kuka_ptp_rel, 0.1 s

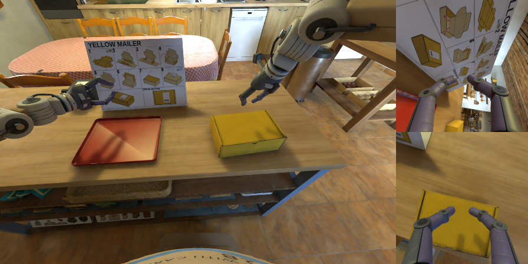R joints 123 20 -121 84 -57 16 -133, 544 -187 154, 35 13 -93, 35 -94 0, 26, tips 0 -22 146, 0 21 147. L joints 80 61 -101 78 9 12 -94, 640 355 145, 85 -49 -21, 18 -11 98, 19, tips 0 18 146, 0 -18 147. Torso joints 464. Base. Head 0 48. Camera 104 0 481, 66 0 -75, 0 -100 0

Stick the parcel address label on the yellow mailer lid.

R: PTP_REL {A1 0.01, A2 -0.19, A3 0.03, A4 -0.08, A5 -0.06, A6 0.02, A7 0.08}
R: GRIP(26.3)
L: PTP_REL {A1 -0.10, A2 0.01, A3 0.01, A4 -0.19, A5 0.11, A6 0.21, A7 0.05}
L: GRIP(19.1)
SET_base({forward -1.9, left 30.2, turn_left -0.63})
